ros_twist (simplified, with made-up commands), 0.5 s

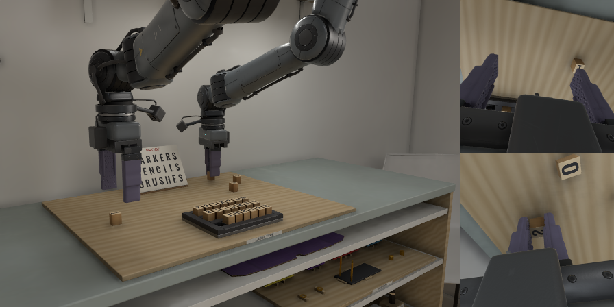R 472 -152 43, 0 0 -100, -98 20 0, 19. L 220 226 104, 0 0 -100, 100 0 0, 94. Base. Camera -478 503 296, 79 -59 -17, -60 -80 0

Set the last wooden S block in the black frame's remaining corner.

right_twist: {linear: {x: -0.102, y: 0.067, z: 0.064}, angular: {x: 0.01, y: 0.00, z: 1.03}}
right_gripper: {position: 0.009}
left_twist: {linear: {x: 0.000, y: 0.000, z: 0.000}, angular: {x: 0.00, y: 0.00, z: 0.00}}
left_gripper: {position: 0.094}
cmd_vel: {linear: {x: 0.000, y: 0.000}, angular: {z: 0.000}}
